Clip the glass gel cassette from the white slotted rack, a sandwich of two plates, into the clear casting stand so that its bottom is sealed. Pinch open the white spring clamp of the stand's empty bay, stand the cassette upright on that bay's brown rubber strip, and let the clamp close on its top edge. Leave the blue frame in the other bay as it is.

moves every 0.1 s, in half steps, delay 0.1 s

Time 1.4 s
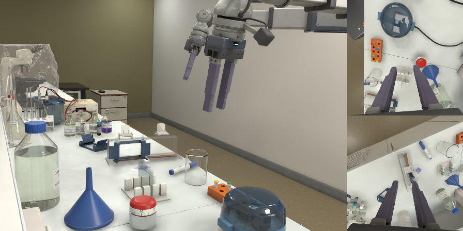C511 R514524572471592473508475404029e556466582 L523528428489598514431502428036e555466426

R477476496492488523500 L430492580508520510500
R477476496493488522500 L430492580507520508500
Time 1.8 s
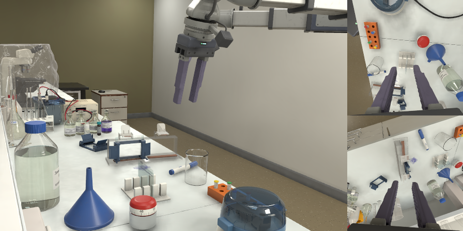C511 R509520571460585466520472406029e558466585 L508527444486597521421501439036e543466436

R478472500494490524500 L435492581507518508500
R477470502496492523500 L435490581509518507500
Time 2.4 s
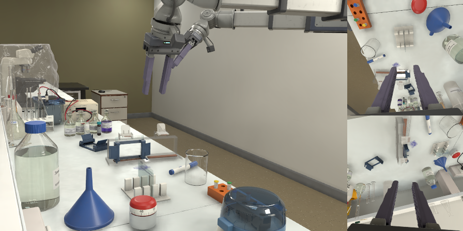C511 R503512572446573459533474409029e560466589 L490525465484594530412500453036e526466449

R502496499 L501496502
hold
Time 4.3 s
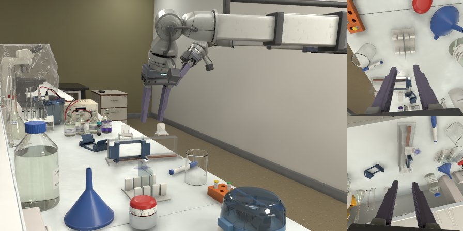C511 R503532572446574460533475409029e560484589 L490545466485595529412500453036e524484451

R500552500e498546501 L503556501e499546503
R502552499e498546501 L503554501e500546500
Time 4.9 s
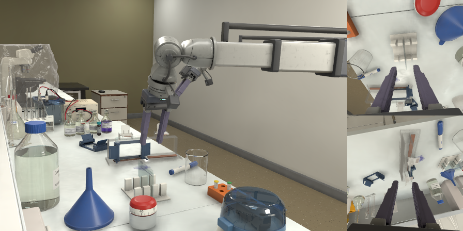C511 R503547572446574460533475409029e560499589 L490560466485594529412500453036e524499451

R502550499e498546501 L502554499e500546500
R503546501e501546502 L502550499e502546499
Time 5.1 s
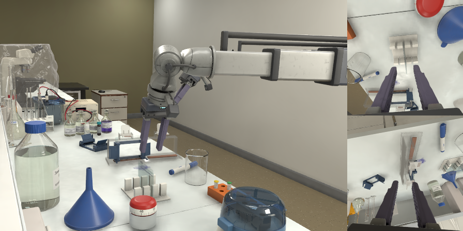C511 R503551572446574460533475409029e560504589 L490564466485595529412500453036e524504451

R503538501e504546505 L501542502e502546495
R501528502e501534504 L501530502e503534497
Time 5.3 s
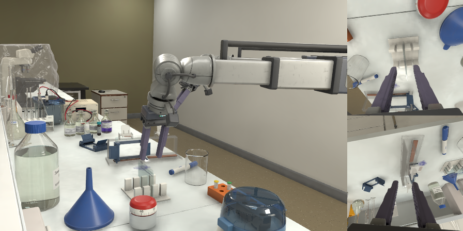C511 R503557572446573459533474409029e560509589 L490570466484594529412500453036e524509451

R502512499
L502500499
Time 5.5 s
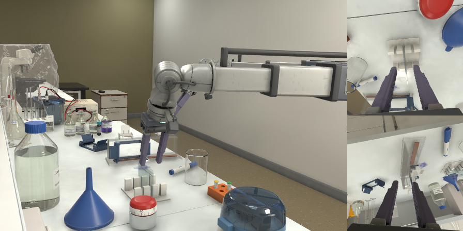C511 R503560572445573459534474409029e561513589 L490573466484594530412500453036e525513450

hold
hold
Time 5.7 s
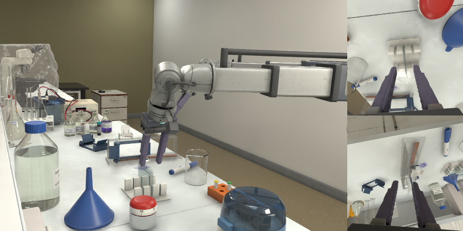C511 R503559572445573459534474409029e561514589 L490573466484594530412500453036e525514450

R501498502
hold
R501500502 L502500499
R502512499e498512501 L502510499e500512500
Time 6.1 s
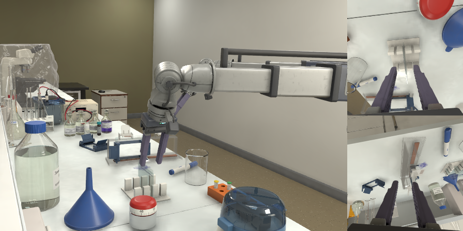C511 R503559572445573459534474409029e561514589 L490573466484594530412500453036e525514450

R502528499e498530501 L500528500e500530500
R502544499e497542499 L501544502e499542503
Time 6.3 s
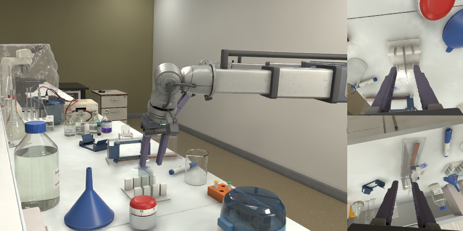C511 R503561572445573459534474409029e561515589 L490574466484594530412500453036e525515450

R500550500e496548500 L501550502e499548503
R500546500e498548501 L503546501e500548500
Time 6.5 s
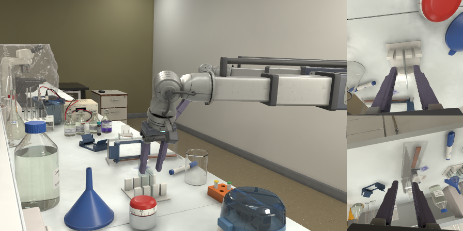C511 R503566572445573459533474409029e561519589 L490579466484594530412500453036e525519450

R502534499e499536503 L502534499e499536498
R503516501
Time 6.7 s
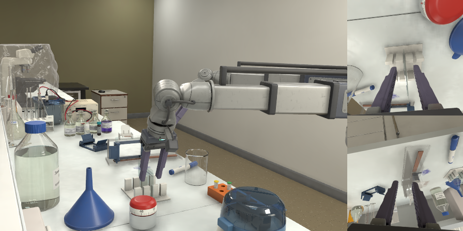C511 R503571572445573459534474409029e561524589 L490584466484594530412500453036e525524450

hold
hold
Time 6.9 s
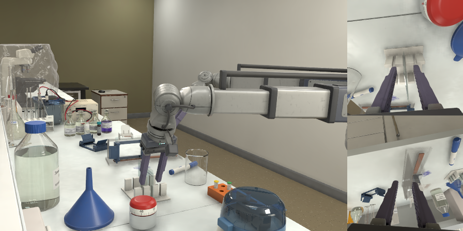C511 R503572572445573459534474409029e561527589 L490585466484594530412500453036e525527450

hold
R500498500
hold
L501498502500500500464
L503498503
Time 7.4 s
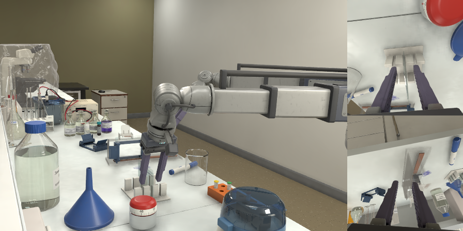C511 R503572572445573459533474409029e561526589 L490585466484594530412500453036e525526450

hold
L503498501500498500500
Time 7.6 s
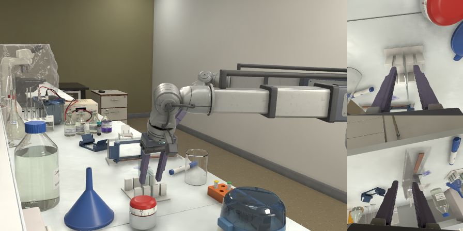C511 R503572572445573459534474409029e561526589 L490585466484594530412500453033e525526450

hold
hold
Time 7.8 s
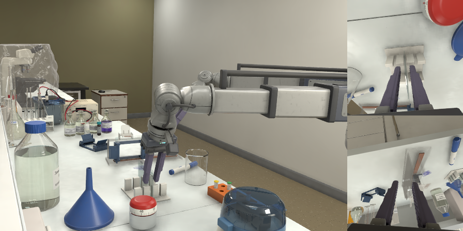C511 R503572572445573459534474409029e561526589 L490585466484594530412500453015e525526450

hold
hold
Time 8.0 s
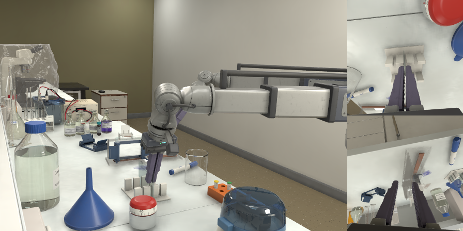C511 R503572572445573459534474409029e561526589 L490585466484594530412500452002e525526450

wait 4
R502494499 L503494501
R502482499e498484501 L503480501e502484499
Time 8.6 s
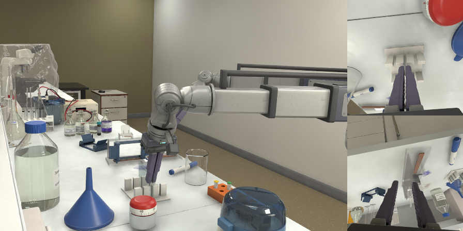C511 R503572572445573459534474409029e561526589 L490585466484594530412500452002e525526450

R503464501e499466503 L502462499e502466499
R503448501e501456504 L502448499e501456497
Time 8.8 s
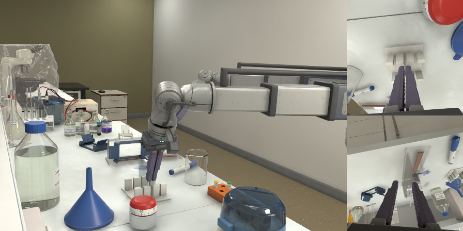C511 R503571572445573459534474409029e561525589 L490584467484594530412500452002e525525450

R503442501e501452504 L502440499e502452495
R500442500e501452504 L501442502e503452497
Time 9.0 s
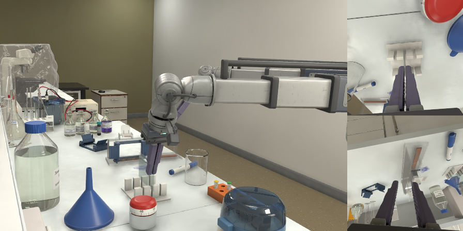C511 R503565572445572459534474410029e561520589 L490578466484594531412500452002e525520450

R500452500e496454501 L500448500e498454501
R500466500e496464500 L500464500e497464503
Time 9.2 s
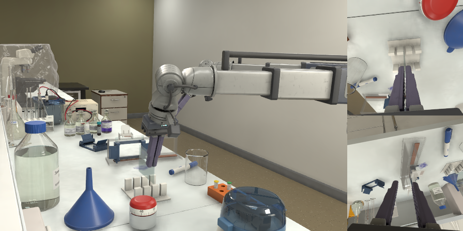C511 R503559572445572458534474410029e561515590 L490573466483594531412500452002e525515450

hold
L503496501
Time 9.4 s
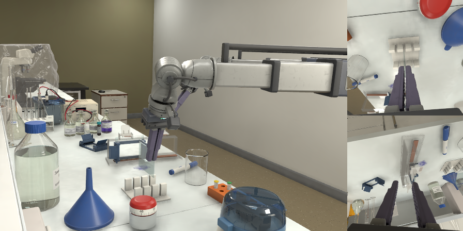C511 R503556572445573459534474409029e561511589 L490570466484594530412500452002e525511450

hold
hold
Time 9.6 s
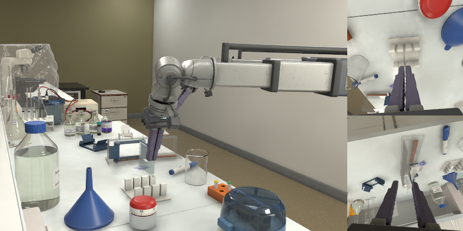C511 R503557572445573459534474409029e561511589 L490570466484594530412500452002e525511450

R503498501
L501496502500502500500
R499498498 L502496516500508500500
R498498494 L503496535500518500500
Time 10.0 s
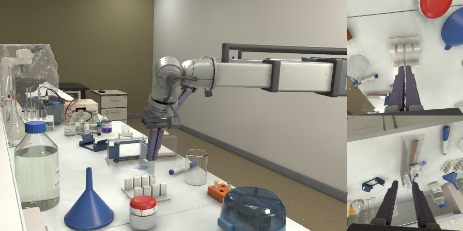C511 R503557572445573459534474409029e561511589 L490570467484594530412500453002e525511450

R497498493 L503498559500528500500
R495498491 L505498573500534500500
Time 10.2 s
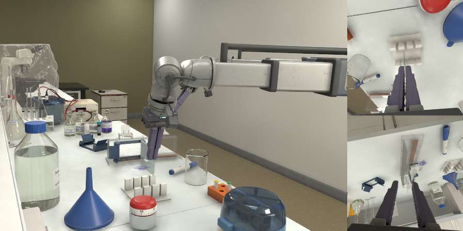C511 R503557571445573459533474409029e561511589 L490570469485594531410500456002e524511453

R494498490 L507498579500538500500
R493498488 L507498579500540500500
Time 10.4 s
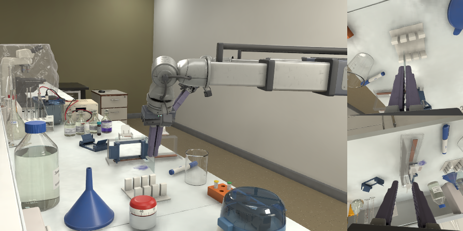C511 R502557570445573459533474409029e560511588 L491570477490594532405500469002e522511458

R493498488500500500500 L508496576500542500500
R492498490 L507496574501540502500
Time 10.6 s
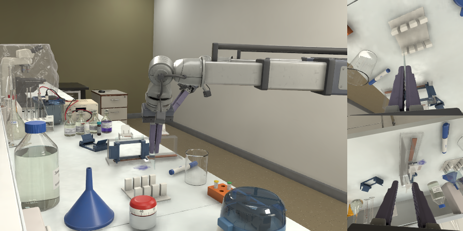C511 R501557569445573459534474409029e559511587 L491570485494594533402500483002e520511464

R494498490 L508496572503540501500
R494498490 L508498570502540499500
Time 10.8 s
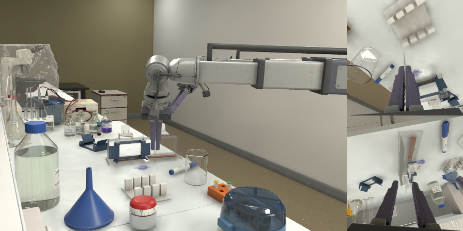C511 R500557568445573459533474409029e558511586 L492570493499594534400500497002e518511471

R493498488 L508498565500538500500
R493498488 L508498565500538500500
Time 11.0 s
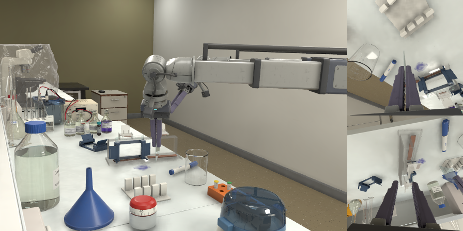C511 R499557567445573459533474409029e558511585 L492570500504594534401500512002e515511477

R495498487 L507496564500540500500
R494498490 L506496560500540500500
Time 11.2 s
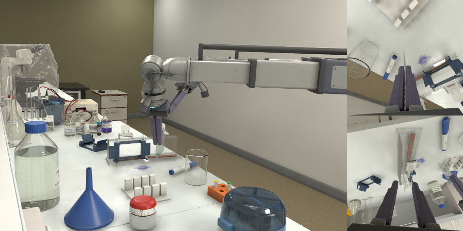C511 R498557566445573459533474409029e557511584 L493570507508594533403500525002e513511483

R494498490 L505496558500540500500
R494498490 L505496558500540500500
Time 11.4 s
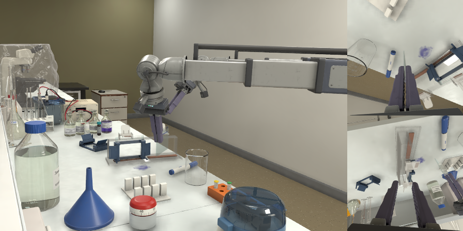C511 R498557564445573459534474409029e556511583 L493570513513594531408500539002e510511489

R494498490500500500500 L502496555500538500500
R493498488 L501498553500538500500
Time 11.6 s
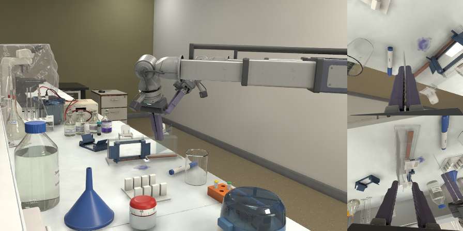C511 R497557563446573459533474409029e555511582 L494570519518594529415500552002e508511496

R493498488 L500498551500540500500
R493498488 L500496549500540500500
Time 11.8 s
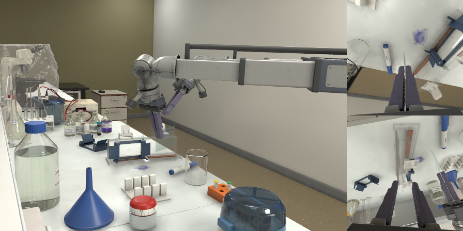C511 R496557562446573459533474409029e554511581 L494570525522594526422500563002e505511502

R493496488 L498496550502540499500
R493496488 L496496546502538499500
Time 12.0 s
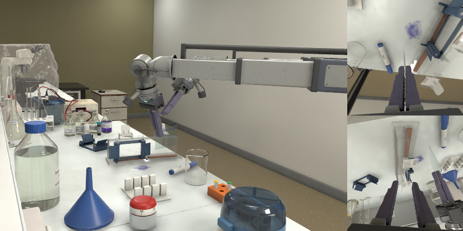C511 R495557561446573459533474409029e554511580 L494570530525594523432500574002e502511509

R494498490 L496498546500540500500
R494498490 L493498543501538502500
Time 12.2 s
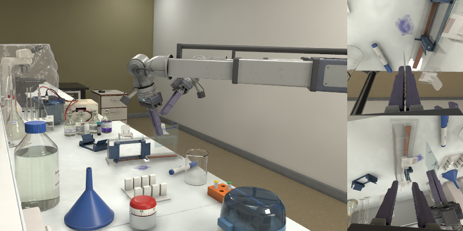C511 R494557560446573459533474409029e553511579 L493570535529594519443500582002e499511515

R496498491 L495498536500532500500
R499498492 L496498523500522500500
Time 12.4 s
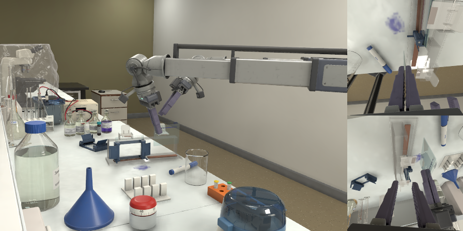C511 R493557559446573459533474409029e552511578 L492570540530594515456500590002e497511522

L499498513500512500500
R501498497
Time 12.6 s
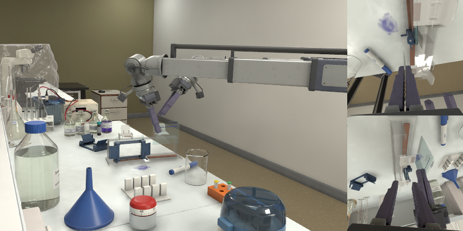C511 R493557558446573459533474409029e552511578 L492570542532594512464500593002e496511526

hold
hold
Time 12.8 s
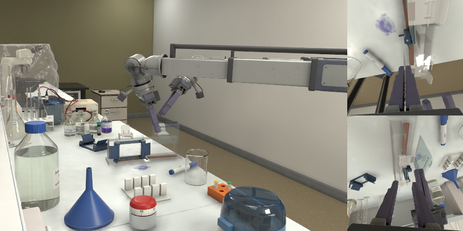C511 R493557558446573459533474409029e552511578 L492570543532594512466500594002e495511527

hold
R502504499e500508500 L502504499e499508498
R502520499e500524500 L502520499e499524498
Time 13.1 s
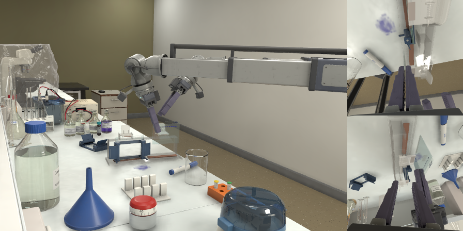C511 R493557558446573459533474409029e551511578 L492570543532594512465500594002e495511527

R502538499e498538501 L502538499e500538500
R500548500e497546499 L499548498e502546499
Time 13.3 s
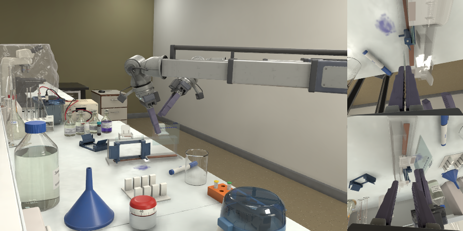C511 R493559558446573459533474409029e552513578 L492572543532594512465500594002e495513527

R500548500e497548499 L500548500e502548499
R502542499e500544500 L502542499e500544500
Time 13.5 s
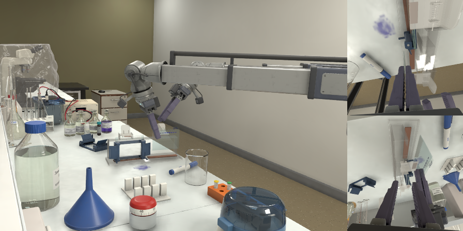C511 R493564558446573459533474409029e551518578 L492577543532594512465500594002e495518527

R504526499e502530499 L502526499e500530500
L502508499
